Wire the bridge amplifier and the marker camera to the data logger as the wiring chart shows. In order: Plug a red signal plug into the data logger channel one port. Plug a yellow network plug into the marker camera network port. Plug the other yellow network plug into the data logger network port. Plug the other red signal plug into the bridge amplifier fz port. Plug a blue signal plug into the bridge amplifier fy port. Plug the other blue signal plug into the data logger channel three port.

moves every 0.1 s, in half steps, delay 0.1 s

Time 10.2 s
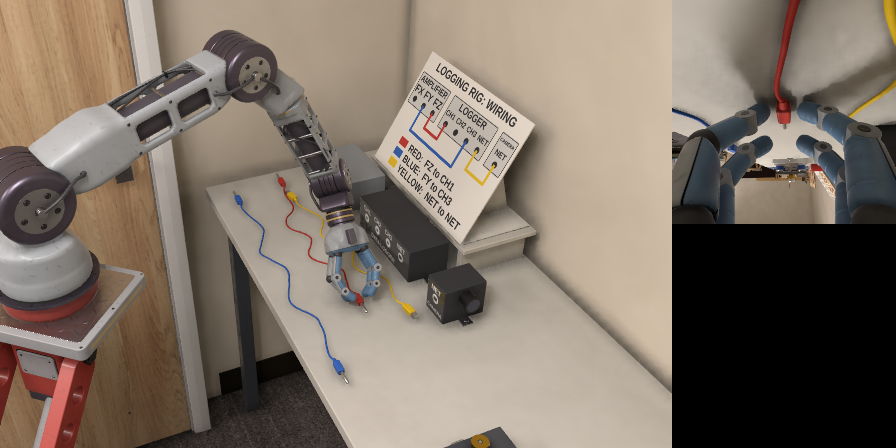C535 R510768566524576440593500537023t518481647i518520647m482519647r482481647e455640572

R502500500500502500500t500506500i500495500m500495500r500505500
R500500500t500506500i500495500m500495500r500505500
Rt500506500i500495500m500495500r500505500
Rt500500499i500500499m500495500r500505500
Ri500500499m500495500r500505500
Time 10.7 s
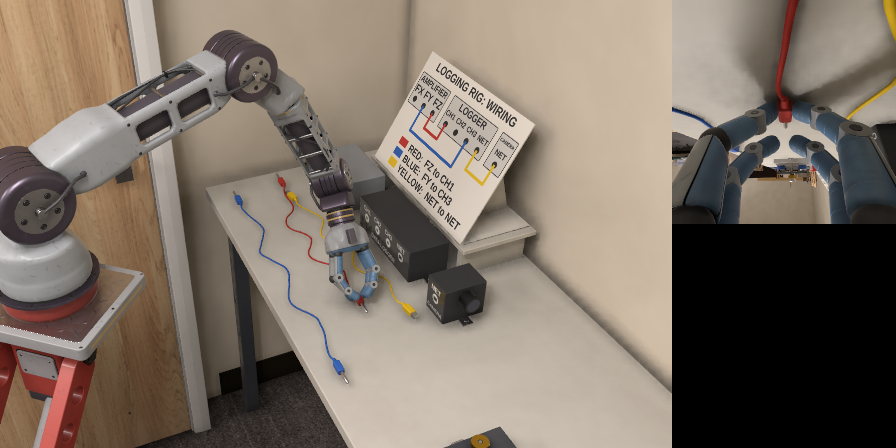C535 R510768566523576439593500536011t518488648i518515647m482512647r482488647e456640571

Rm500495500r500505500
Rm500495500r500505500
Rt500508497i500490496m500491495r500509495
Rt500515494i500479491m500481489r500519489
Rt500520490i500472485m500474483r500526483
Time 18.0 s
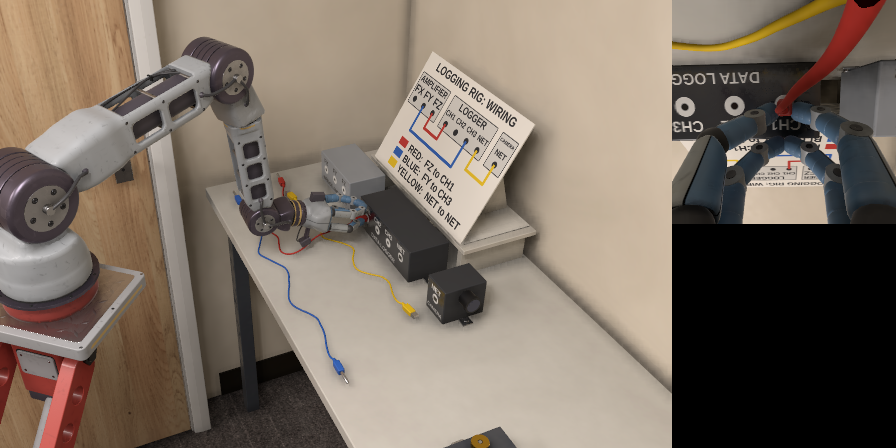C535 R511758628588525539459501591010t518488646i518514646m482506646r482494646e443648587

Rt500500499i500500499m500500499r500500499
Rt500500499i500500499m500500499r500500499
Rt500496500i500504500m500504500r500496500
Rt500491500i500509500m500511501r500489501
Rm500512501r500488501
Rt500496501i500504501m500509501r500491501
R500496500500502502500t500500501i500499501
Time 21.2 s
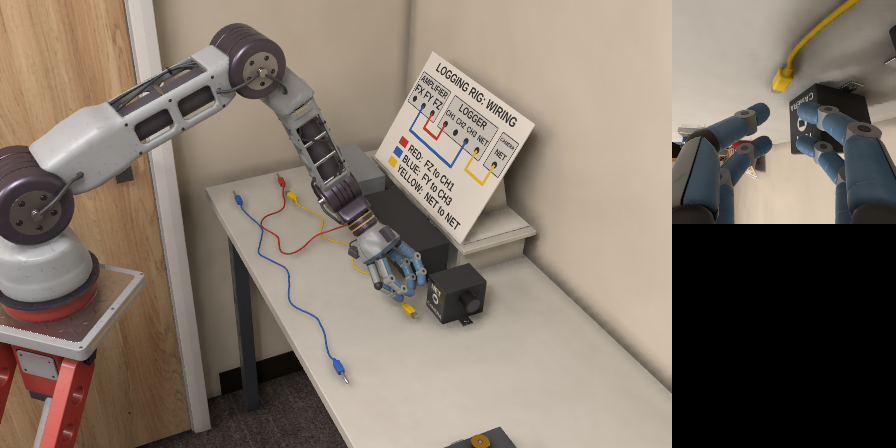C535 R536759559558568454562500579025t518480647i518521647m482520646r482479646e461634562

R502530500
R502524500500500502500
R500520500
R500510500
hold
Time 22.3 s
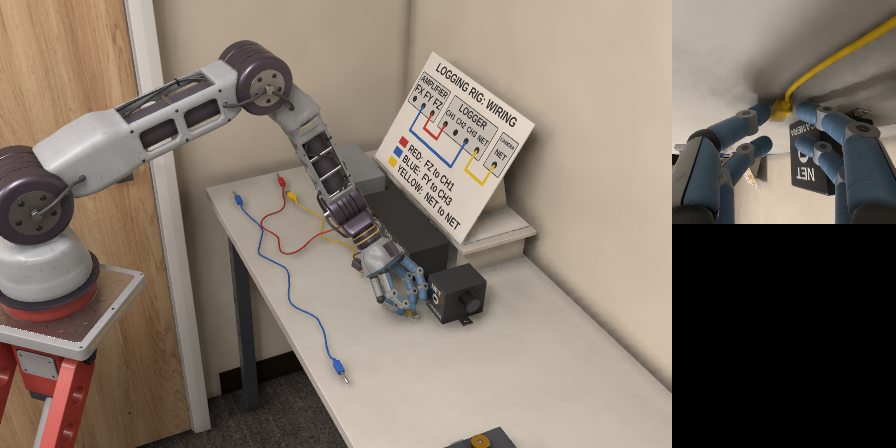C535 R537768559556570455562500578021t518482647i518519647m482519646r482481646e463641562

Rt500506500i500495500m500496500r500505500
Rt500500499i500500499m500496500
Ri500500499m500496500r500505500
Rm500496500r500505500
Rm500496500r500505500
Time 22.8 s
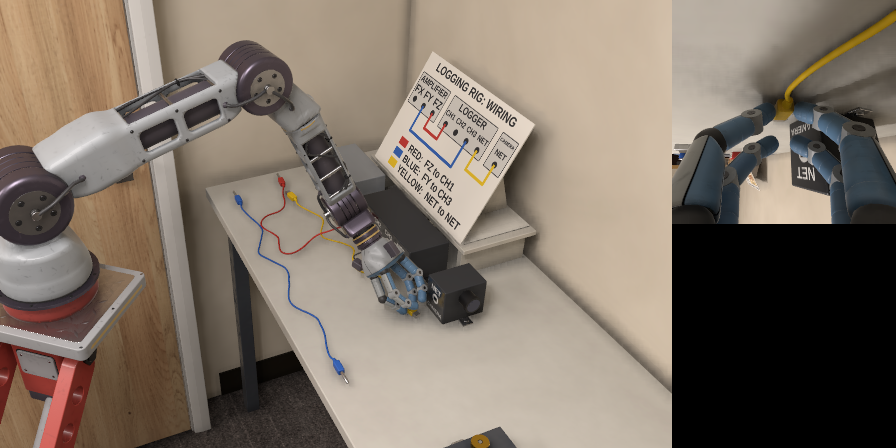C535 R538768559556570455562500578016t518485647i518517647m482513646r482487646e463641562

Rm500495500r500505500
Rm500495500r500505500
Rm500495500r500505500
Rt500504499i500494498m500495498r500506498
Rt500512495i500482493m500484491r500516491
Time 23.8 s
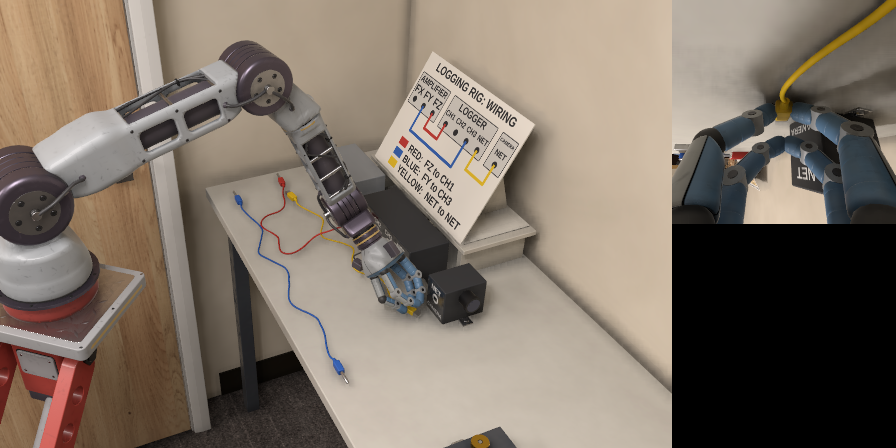C535 R538768559556570455562500578010t518487646i518513645m482505645r482495646e463641562

R484476473
R482464451
R487464435
R499468423
R510470410
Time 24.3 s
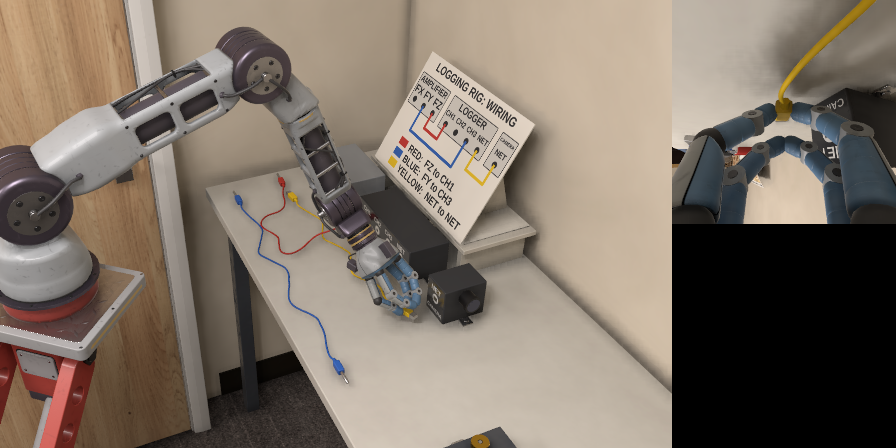C535 R535762549556570455562500578010t518487646i518513645m482505645r482495646e463632556

R519472404
R521472404
R521472404
R521470404500498500500
R524464407500494500500
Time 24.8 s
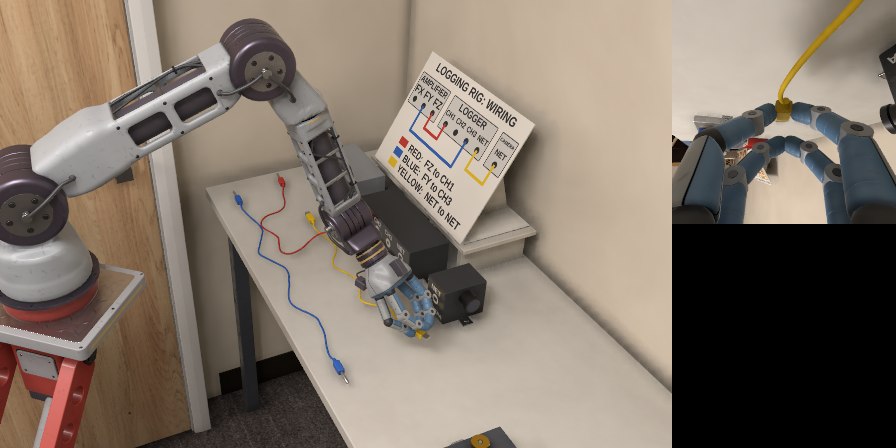C535 R539754524556570455562500578010t518487646i518513645m482505645r482495646e467623539

R525460409498490500500
R527456411498488498500
R529452412500486498500
R530452414500484500500
R528450415500484500500
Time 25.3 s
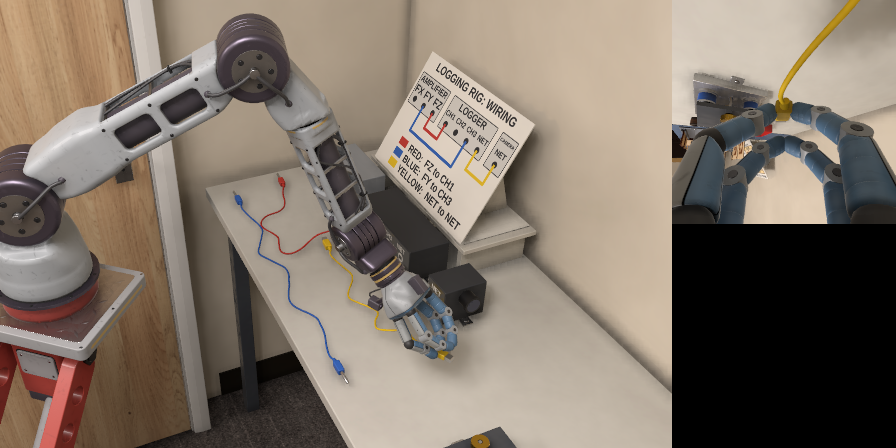C535 R547743500560569461555500584010t518487646i518513645m482505645r482495646e467613519

R521462434500488500500
R510482467500494500500
hold
hold
hold
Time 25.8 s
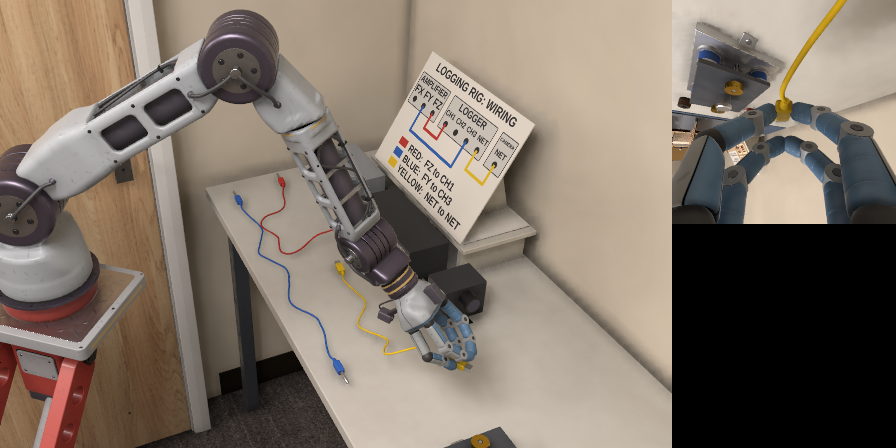C535 R551735487563570466547500588010t518487646i518513645m482505645r482495646e465608507

hold
R493510538500478500500
R485520577500454500500
R482524593500446500500
R482526591500446500500
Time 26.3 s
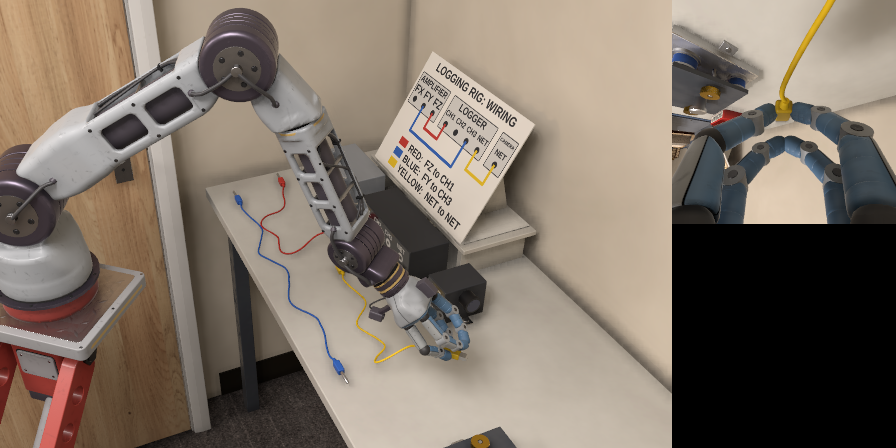C535 R549738497569569480527500596010t518487646i518513645m482505645r482495646e465608508

R480528594500446502500
R476530595502446502500
R470534594502450500500
R463538591502454500500
R461538590500456500500
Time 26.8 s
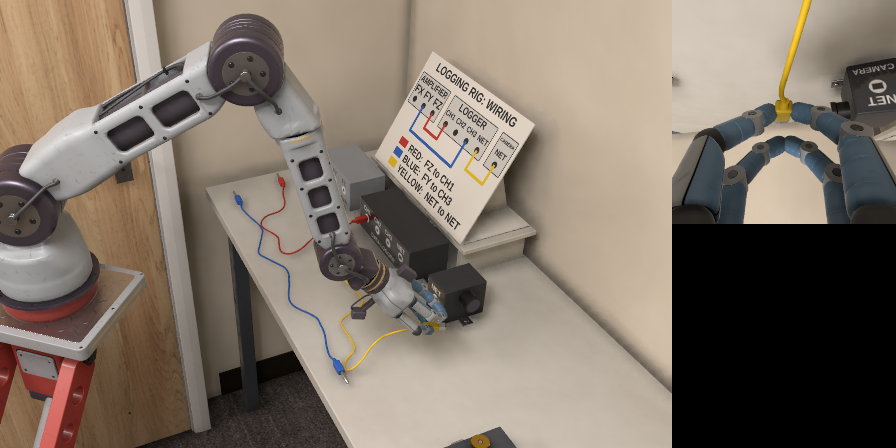C535 R542746524570570514480500598010t518487646i518513645m482505645r482495646e467611512

R463538587500458500500
R470538584500464502500
R483534577502470502500
R504528562502480500500
R523522544
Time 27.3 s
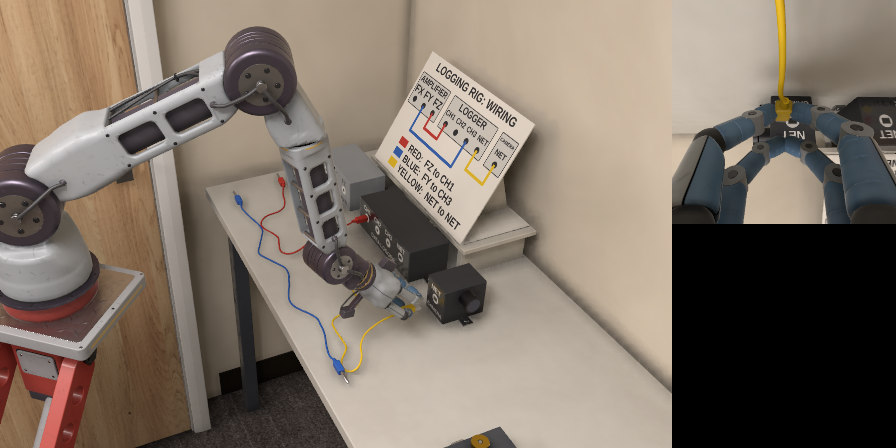C535 R535756546561570536450499587010t518487646i518513645m482505645r482495646e470619519

R530512529500498500500
R526504517
R516498507
R505498503
hold
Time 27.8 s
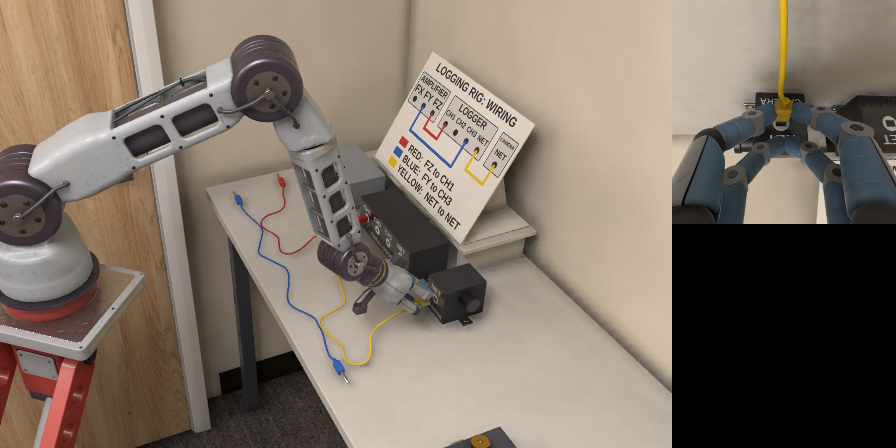C535 R540758552561570537448499586010t518487646i518513645m482505645r482495646e472624523

hold
Rt501522488i499471484m500470480r500530480
R505500503t501525486i499467481m500466477r500534476
R507500505t500526485i499466480m500466475r500534475
R509500506500500502500i499466480
R509500506i499465480
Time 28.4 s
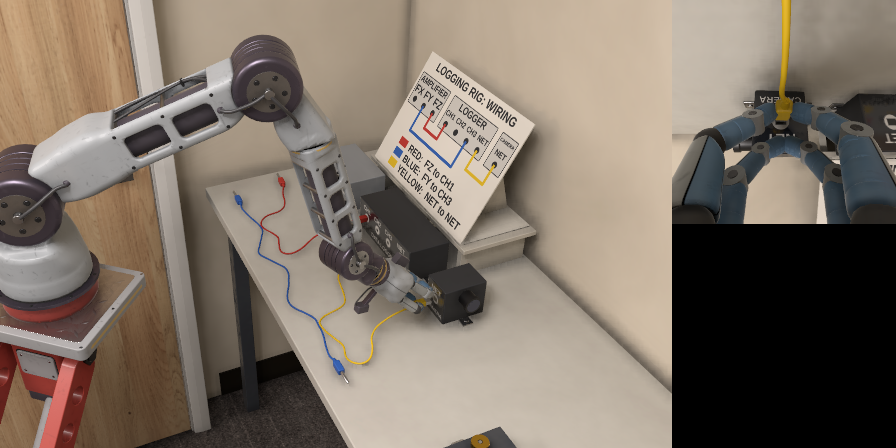C535 R541758553561570537448499586010t519488645i518513645m482505645r482496645e472624524

R509502504
R509500504502502498500
R507500503506502489500
R502500502510504480500
R500502498513506473500
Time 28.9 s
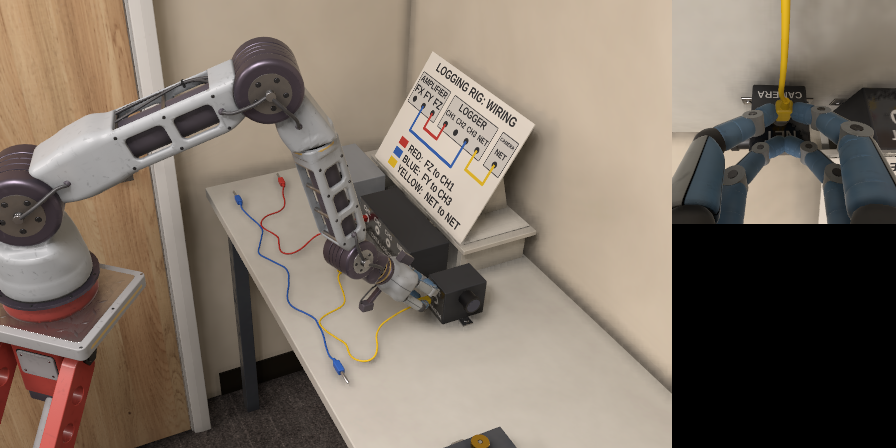C535 R544758554563568538449499586010t518488645i518513645m482505645r482496645e472625524

R498500498514506469500
R497502496516506466500
R498500498515506464500
R498502498518506466500
R500500498516506468500
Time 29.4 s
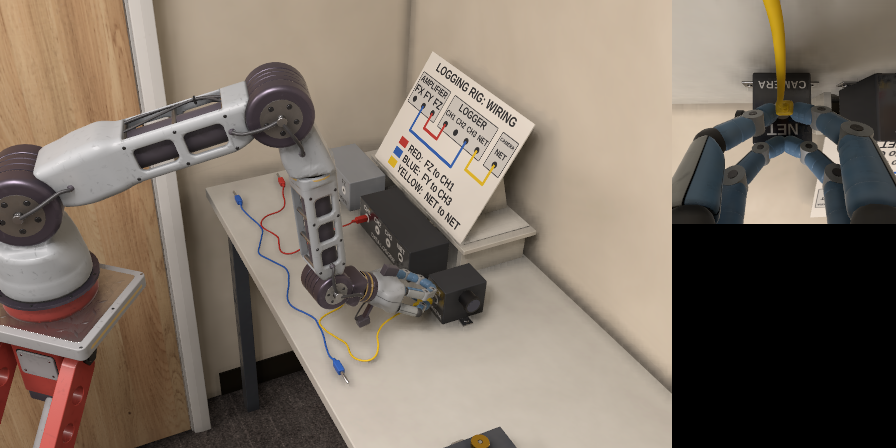C535 R543758554580543542453501589009t518488645i518513645m482505645r482496645e476637524

R504500501510504480500
R509498504
R513498505
R513498505
R518498507
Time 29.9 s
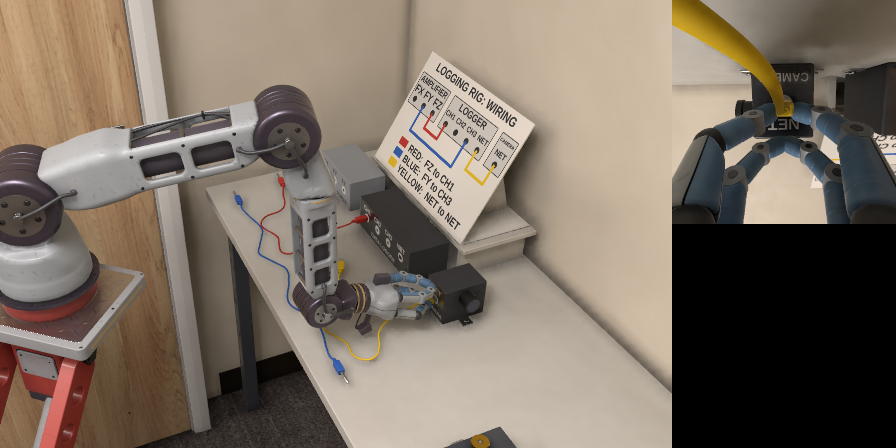C535 R544758554586527542456501590009t518488645i518514645m482505645r482496645e478645525

R520498508
R518498509
R516498507t500524487i499464479m500466476
R516498507
hold
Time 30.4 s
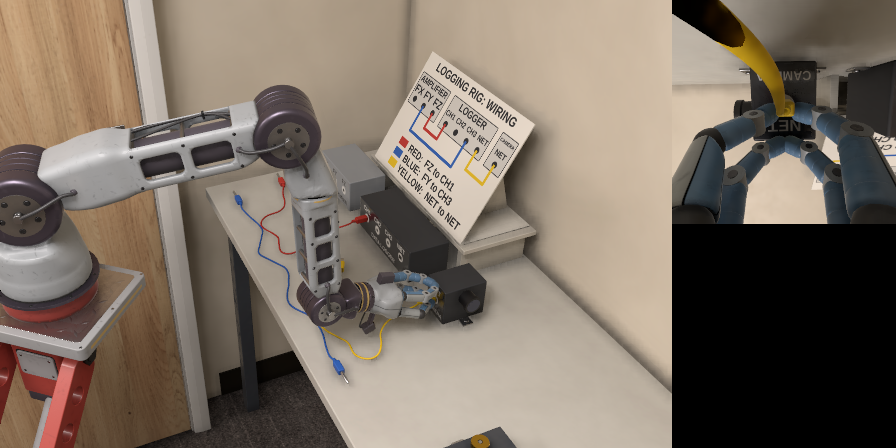C535 R546758555587527542456501590009t518489644i518514645m482505645r482496645e478646526

hold
R509498504
R505498503
R498500500
R493500497
R493500497
hold
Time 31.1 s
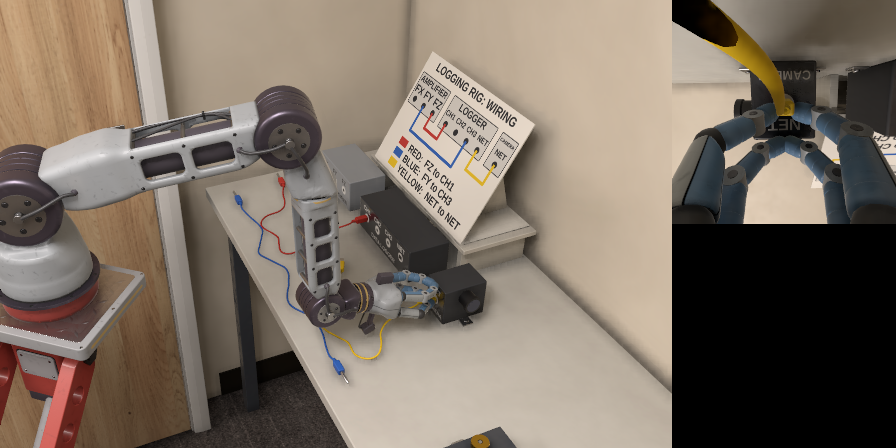C535 R545757554587526542456501590009t519489645i518514646m482505645r482496645e478646526

Ri500463478
hold
R496500499498500502500t500518490i500471484m500473483r500527483
R498500500t500507497i500490496m500490495r500510495
R500500502t500499500i500501500m500500501r500501500
R502500502m500501500r500500499
Rr500500499
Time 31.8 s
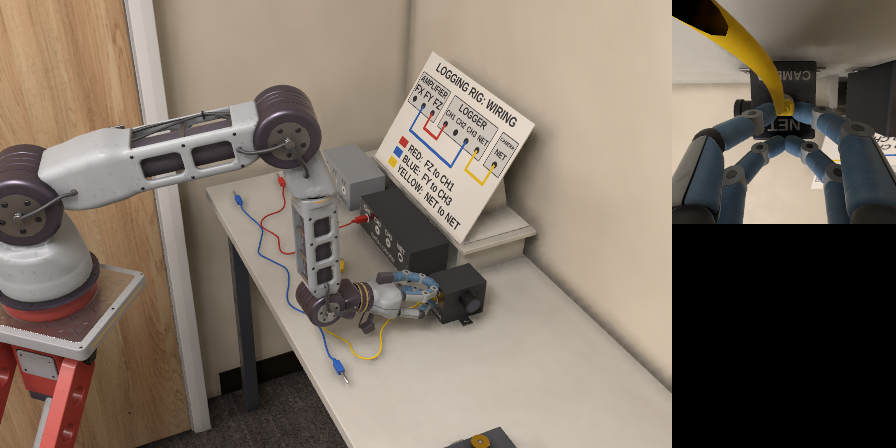C535 R545757554587527542456501590013t519487645i518516646m482507646r482494646e478646526

Rt500500499i500500499m500500499r500500499
Rt500498500i500502500m500502500r500498500
R500500500t500492500i500507500m500508500r500492500
Rt500490501m500512501r500487501
Rt500494501i500504500m500511501r500488501
Rt500499501i500500501r500491501
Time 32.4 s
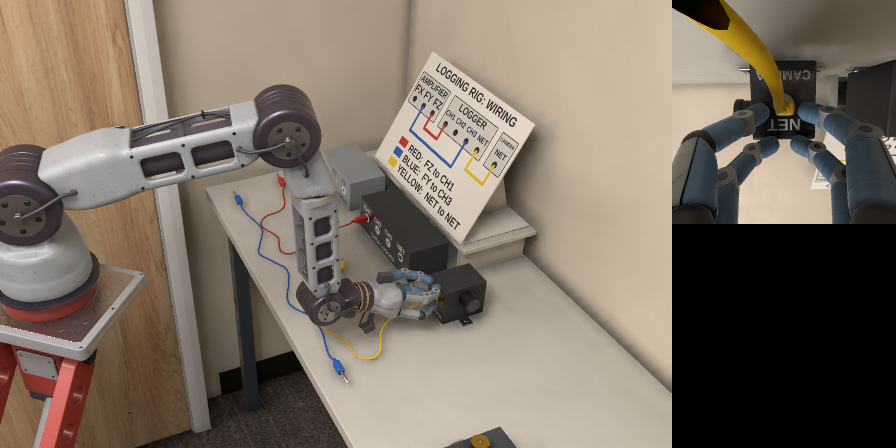C535 R545757555587527542456501590028t519478646i518522646m482516646r482485645e478645526

R500496500500498502500t500502500i500498500r500493501
R490468500497486507500t500502500m500502500
R476442505492472512500i500499500r500496501
R454448526487462517500r500500501
R437474553486456519500r500502500
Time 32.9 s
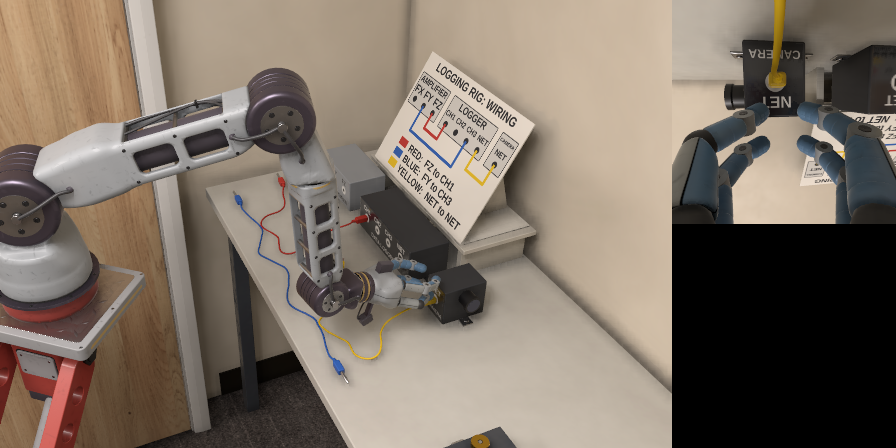C535 R542750556579534552445501583025t519479646i518521646m482521646r482477647e477636522

R428490570483454518500
R425498574483454518500
R426502576483456516500
R426504576480456514500
R426502576480456512500
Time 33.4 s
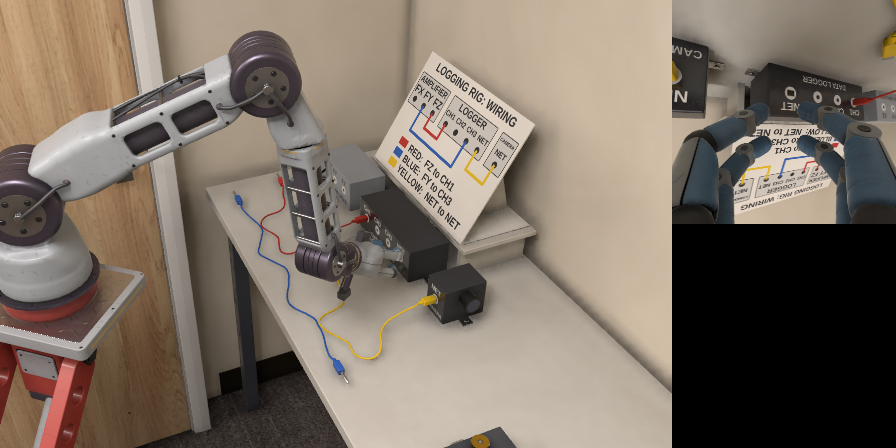C535 R521748575547553571416501554025t519479646i518521647m482521646r482479647e471623525

R426502576480456512500
R431510573478456511500
R439520563479458508500
R463538540485468505500
R483550518488478502500
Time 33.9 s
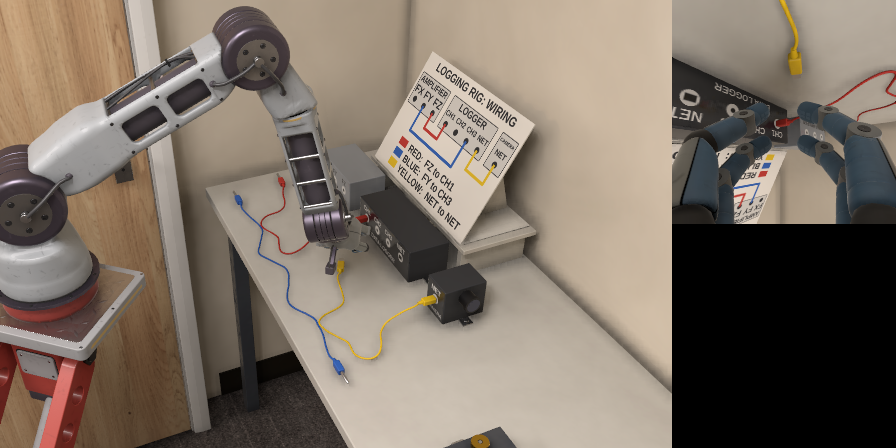C535 R502752593513570570402500518025t519479646i518521647m482521646r482479647e465617537

R497536505492488502500
hold
hold
hold
R497520505500496500500
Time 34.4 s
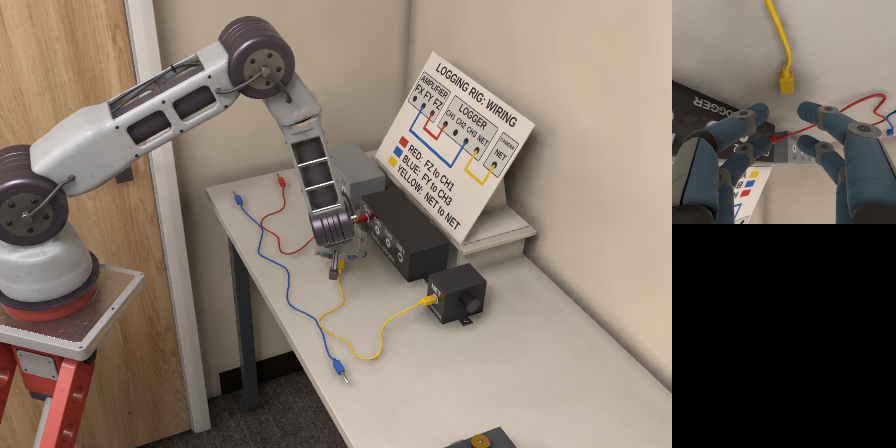C535 R501758594508573568401500511025t519479646i518521647m482521646r482479647e466622540

R495538505500494500500
R497540505
R498530502500498500500
R500524502
R498520500
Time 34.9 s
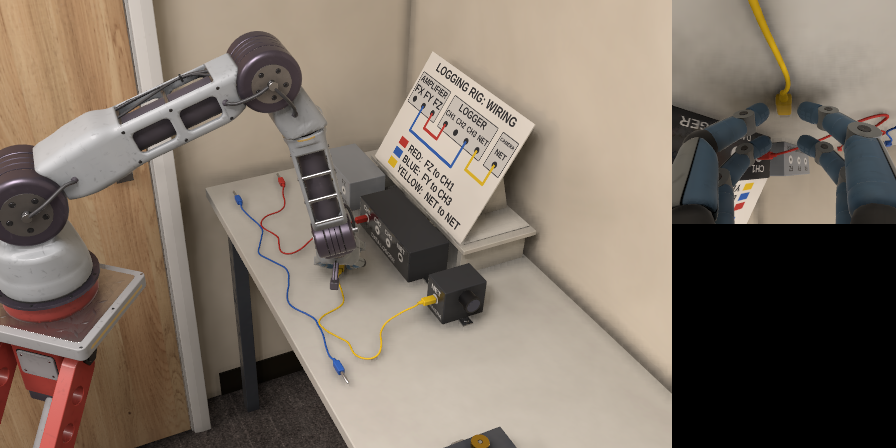C535 R500766595505573568400500507025t519479646i518521647m482521646r482479647e469629542

R500512500
hold
hold
R500500498
R500496498i500499500m500499500r500502500
Rt500504500i500495500m500495500r500505500
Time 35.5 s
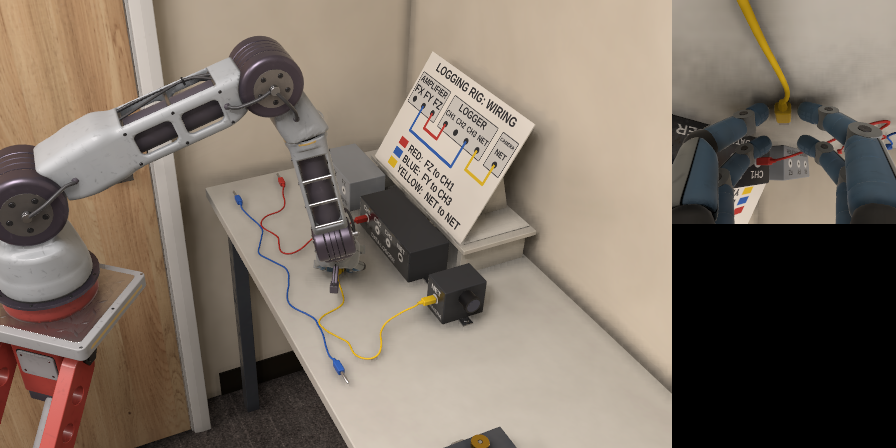C535 R500768595505573568400500508025t519479646i518521646m482521646r482479647e470631542

hold
Ri500495500m500495500r500505500
Rt500504500i500495500m500495500r500505500
Ri500495500m500495500r500505500
Rt500504500i500495500m500495500r500505500
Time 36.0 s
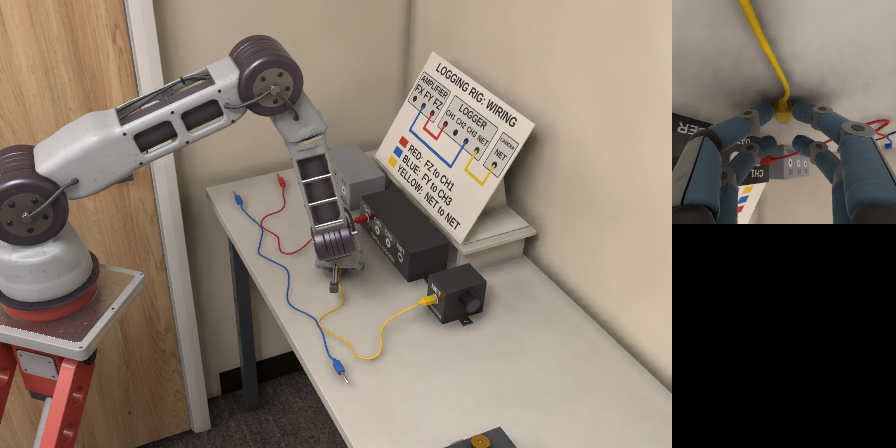C535 R500768595505573568400500508015t519484646i518515647m482515646r482485647e469631542

Rt500498500i500500499m500495500r500505500
Rt500498500i500501499m500495500r500505500
Rm500495500r500505500
Rm500495500r500505500
Rt500508497i500489496m500491495r500510495
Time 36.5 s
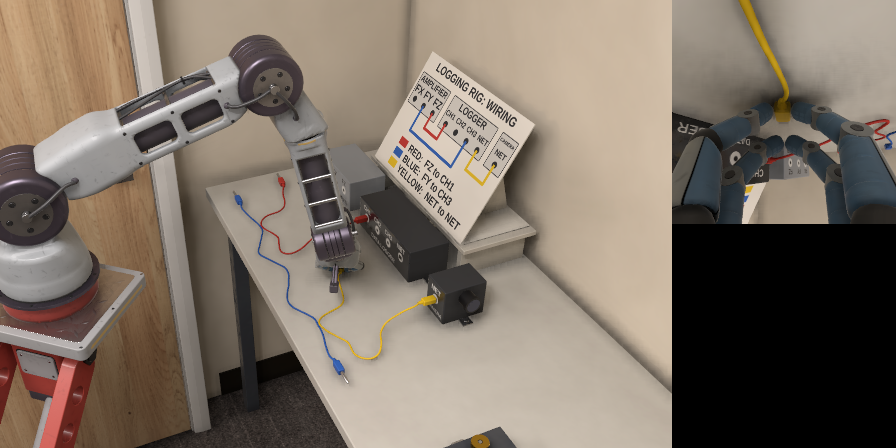C535 R500768595505573568400500508016t519483647i518515646m482508647r482492647e469631542

Rt500501500i500499500m500498499r500502499
Rt500501500i500499500m500496499r500504499
Rt500509497i500488495m500485493r500515493
Rt500517493i500477489m500475486r500526486
Rt500519491i500473486m500471482r500529482
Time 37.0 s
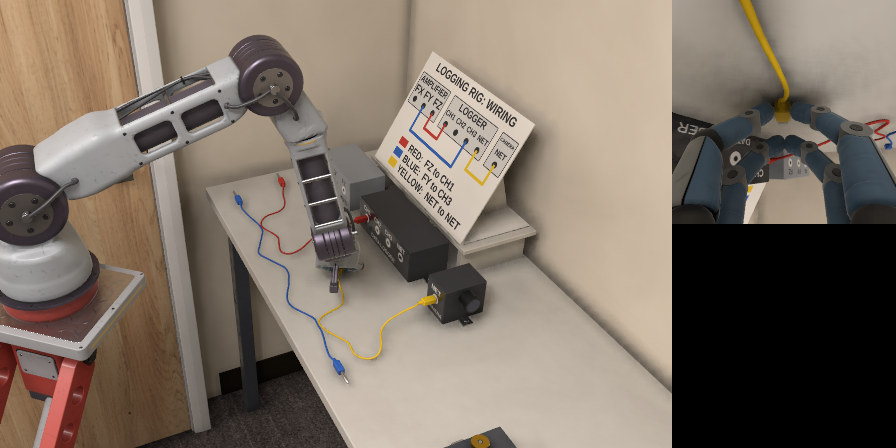C535 R500768595505573568400500508012t519485646i518513646m482506647r482494647e469631542

hold
Rt500519491i500473486m500471482r500529482
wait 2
R502466500500516500500
R505438497502532500500
R514446489502544500500
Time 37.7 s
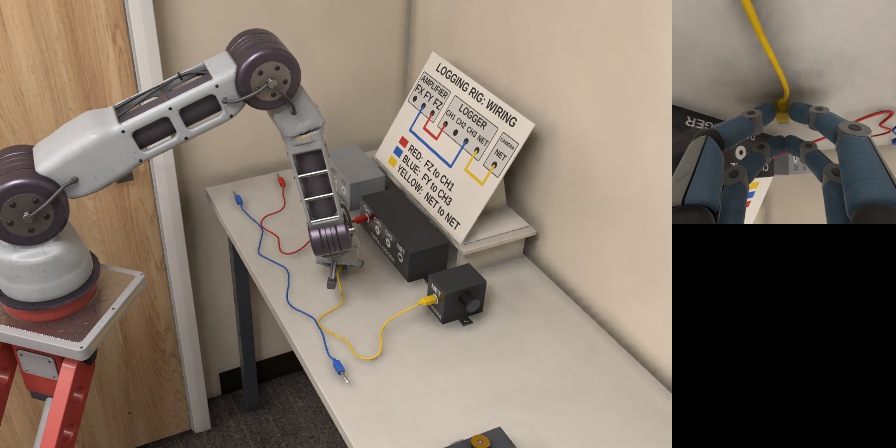C535 R501763595511573568401500516010t519486646i518512645m482505646r482496646e468628542

R525476483500552502500
R529490480500556500500
R531496480500556500500
R530498478500556500500
R533498479500556500500
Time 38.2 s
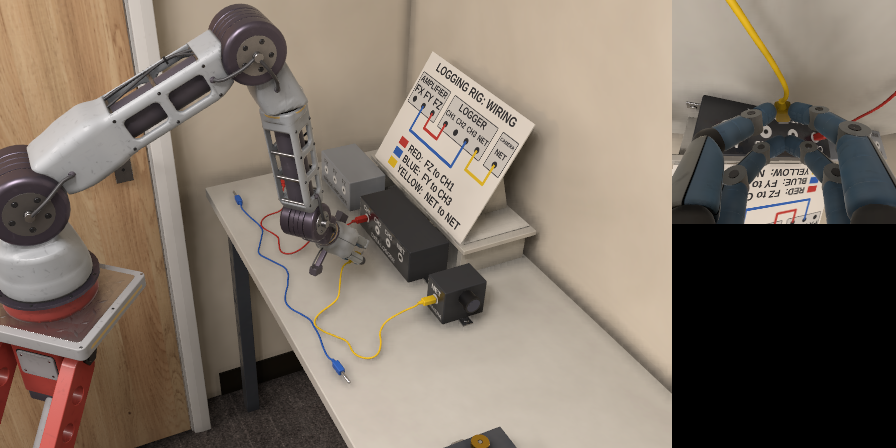C535 R509757590541573555420499560010t519486646i518512645m482505646r482496646e463619545

R533500481500556500500
R538502484500554500500
R544506497500544500500
R547508513500530500500
R542506518498516500500
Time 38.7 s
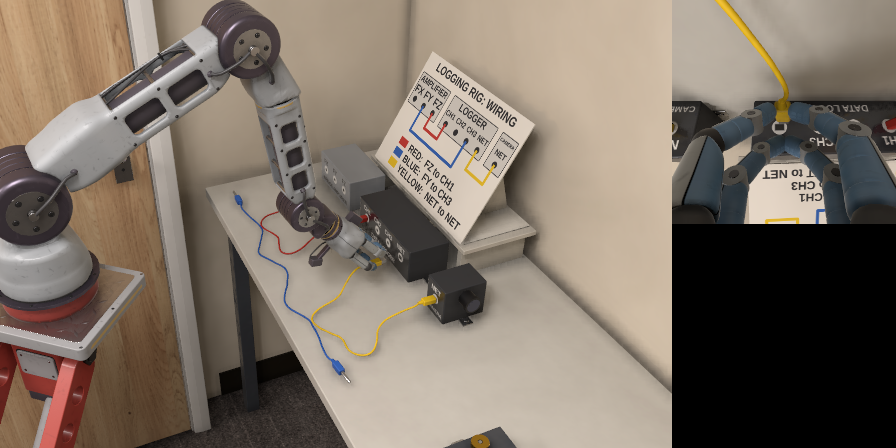C535 R520758586561573532455499589010t519486646i518512645m482505646r482496646e459619553

R531500514498506498500
R516500507500502498500
hold
R500500500
hold
R502500500t500522489i500470483m500467479r500533478
R504500501t500525486i500466479m500463474r500536474
